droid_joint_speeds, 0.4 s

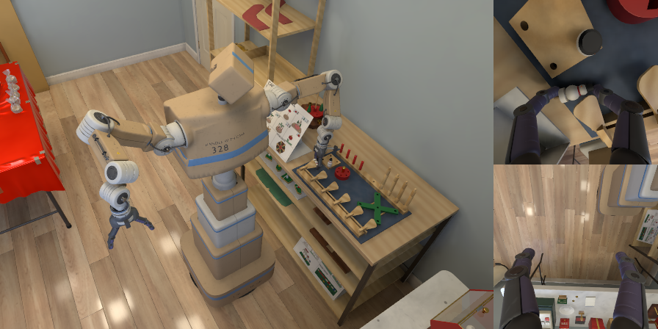R joints -6 132 0 104 -70 39 23, 288 -521 345, 0 0 -100, 0 100 0, 126, tips 0 -74 146, 0 74 147. L joints 6 96 -59 118 -43 -17 -103, 122 514 27, -7 4 -100, 86 -50 -8, 51, tips 0 35 146, 0 -33 146. Torso joints 565. Base. Camera 1070 -552 1417, -59 38 -72, 52 85 2

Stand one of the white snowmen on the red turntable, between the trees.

[0.00, 0.00, 0.00, 0.00, 0.00, 0.00, 0.00, 0.00, 0.000, 0.000, 0.000, 0.000, 0.000, 0.000, 0.05, 0.26, 0.02, 0.13, 0.00, 0.17, 0.04, 0.71, 0.000, 0.000, 0.000, 0.000, 0.000, 0.000, 0.000, 0.000, 0.000, 0.000]
